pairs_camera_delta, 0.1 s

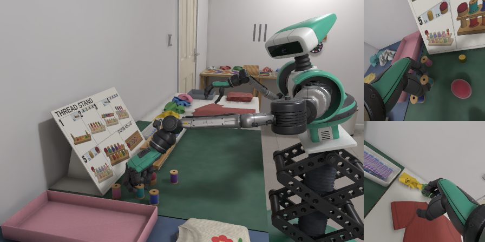R 169 -126 1642, -39 84 38, -87 -47 15, 47, tips 14 16 124, 21 78 125, 4 78 125, -13 78 122, -28 80 110. L -132 204 889, -2 95 30, 93 -10 37, 18, tips 15 -28 124, 24 -61 126, 6 -63 125, -10 -40 59, -21 -39 54. Base. Camera 496, 1 -95 -30

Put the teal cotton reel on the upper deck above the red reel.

R: position x=+0 y=+0 z=+0 thumb thumb_x=+0 thumb_y=+0 thumb_z=+0 index index_x=+0 index_y=+0 index_z=+0 ring ring_x=+0 ring_y=+1 ring_z=+0 little little_x=+0 little_y=+0 little_z=+0 | L: position x=+0 y=-2 z=-1 grip=-15 thumb thumb_x=+2 thumb_y=-21 thumb_z=-7 index index_x=-2 index_y=+11 index_z=-4 middle middle_x=+0 middle_y=+8 middle_z=-3 ring ring_x=+0 ring_y=-1 ring_z=-2 little little_x=+0 little_y=-1 little_z=-2
